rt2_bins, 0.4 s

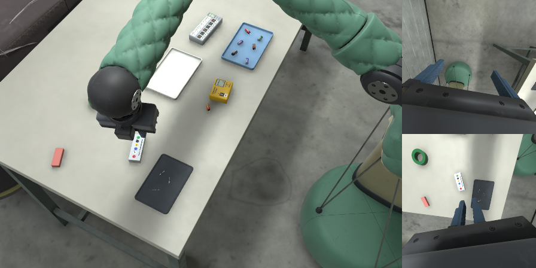R 611 -642 207, -20 -11 -97, -48 88 0, 16. L 718 -45 235, 0 0 -100, 0 -100 0, 110. Camera 881 -269 922, -42 -31 -86, -59 80 0

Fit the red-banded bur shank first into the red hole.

0 135 140 101 105 165 218 218 128 128 128 128 128 128 0
